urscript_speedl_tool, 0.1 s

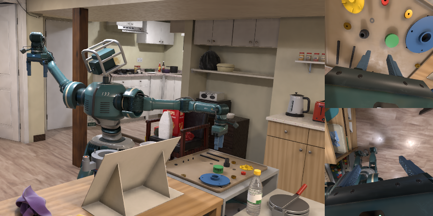R -715 185 1890, 0 100 0, -92 0 40, 110. L 339 520 1744, 0 100 -1, -57 -1 -82, 46. Base. Camera 652, 1 18 98, 100 -5 0

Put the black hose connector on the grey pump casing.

speedl(in_tool([0.000, 0.000, 0.000, 0.00, 0.00, 0.00]), a=5) # right
rq_move(0) # right
speedl(in_tool([0.089, -0.171, 0.054, -0.02, -0.02, -0.17]), a=5) # left
rq_move(147) # left
set_base([0.000, 0.000, 0.00])
